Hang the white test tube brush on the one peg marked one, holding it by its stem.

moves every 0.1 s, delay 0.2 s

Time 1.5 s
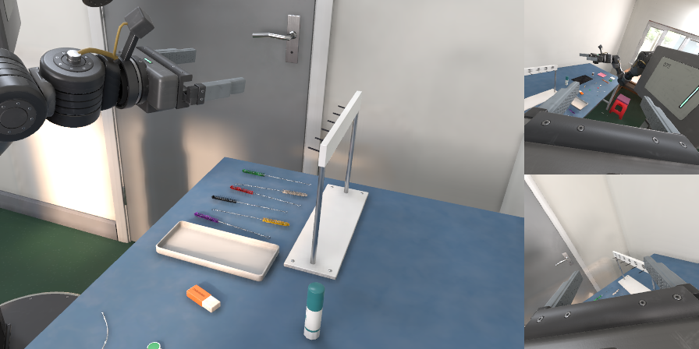C529 R485550425574507567566513426110e388586372 L434528551502507400401489497110e375552638

hold
R503501502501501502500
R507504505503501504500
R515510512507503509500
R524516520511505514500
R531522527515508520500
R534527533518511524500
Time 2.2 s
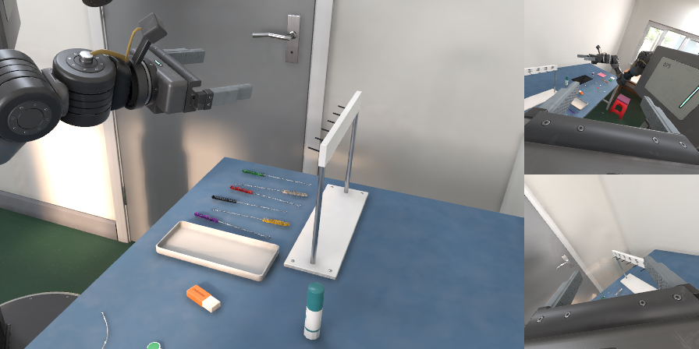C529 R488553428575509565562524425110e391587373 L433528551502507400401489497110e375552638

R532529536520513526500
R529530538522514526490
R525531539523515525500e531517539
R522533540524517525476e527520547
R518533540524518525500e522520551
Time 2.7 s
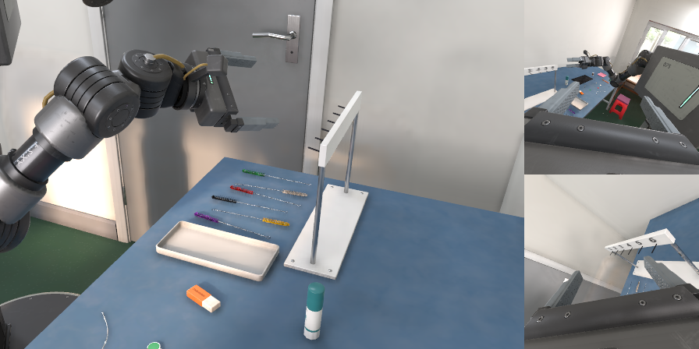C529 R505568448580525554523571433105e410594388 L434528551502507400401489497110e375552638

R514533541524520524479
R510532540524521522500
R506532539524522521480
R503529535522520518500
R500524529518517515500e475516575
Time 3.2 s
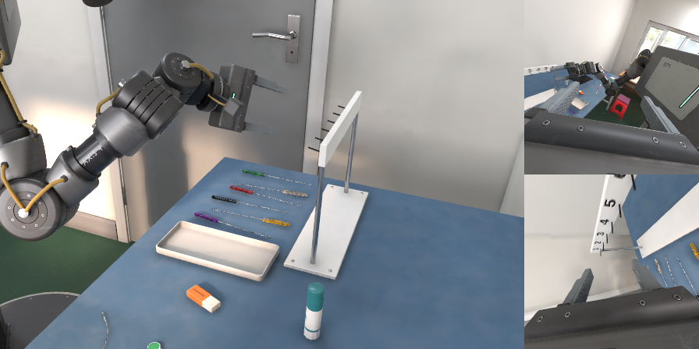C529 R511584468583540539471591469055e414605418 L434528551502507400401489497110e375552638

R499520522515515512500e473510563
R498519519514515510486e477506544
R497518517513515509500
R496518515512515509500
R497518513512515508500
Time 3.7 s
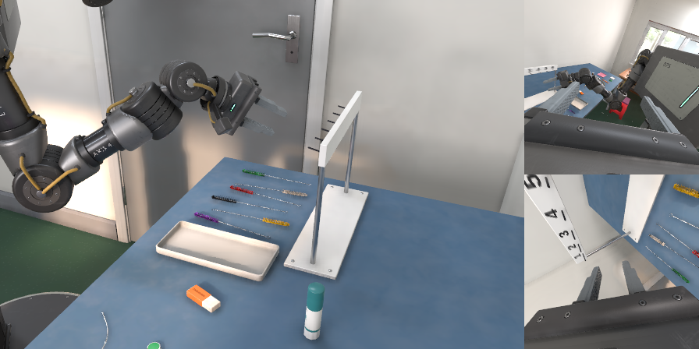C529 R510594480582549530448586502038e404609443 L434528551502507400401489497110e375552638

R497519514512516508490e506497516
R494524519516521510500e503494538
R492527523519524511500e504492541
R494520517513518508500e514495508
Re526497473
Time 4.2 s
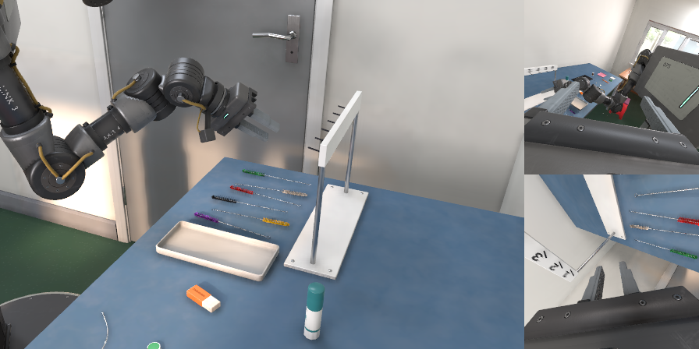C529 R508604489580557520441570539028e403608452 L434528551502507400401489497110e375552638

Re533496455
Re535493453
Re535489455
Re535485458
R500499501e534482461
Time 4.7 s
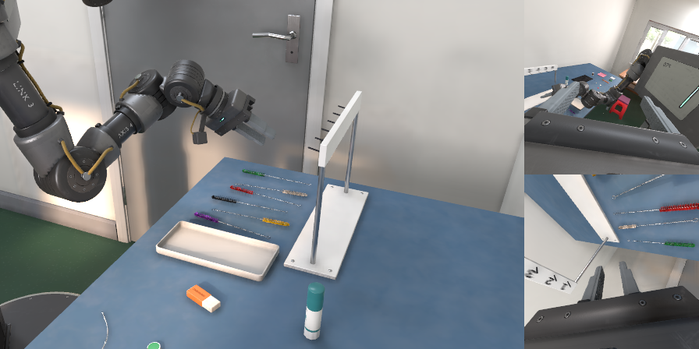C529 R507608492579559515442564551028e419604439 L434528551502507400401489497110e375552638

Re532480464
Re530478468
Re528478471
Re525478474
R499499501e522478476
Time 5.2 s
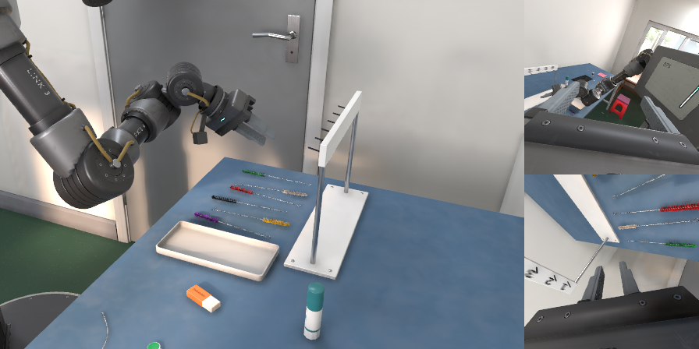C529 R507608492579559515443564551028e433597426 L434528551502507400401489497110e375552638

Re518480479
Re514482481
Re511484484
Re509486485
Re507488487
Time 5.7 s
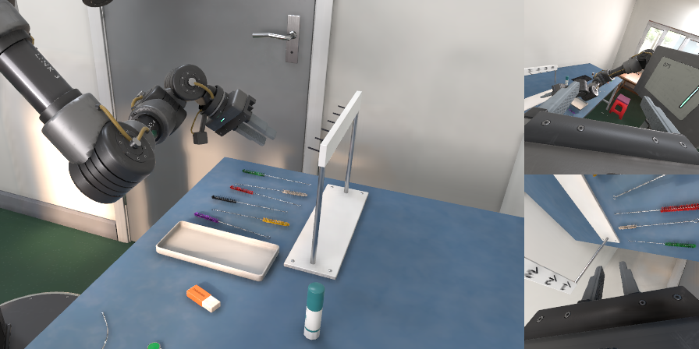C529 R507608492579559514443565550028e446583413 L434528551502507400401489497110e375552638

Re506489488
Re505490490
Re504492492
R499500500e504492494
R498502501501501501497e504493497
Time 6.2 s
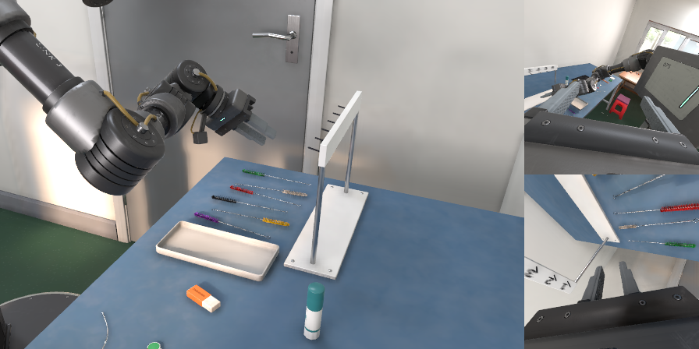C529 R507608492579559515443565550028e450578409 L434528551502507400401489497110e375552638

R495512509509511504500e505500513
R490524518517523508500e503512531
R487532523522531510500e501518542
R487532521523534509500
R486533517523536507500
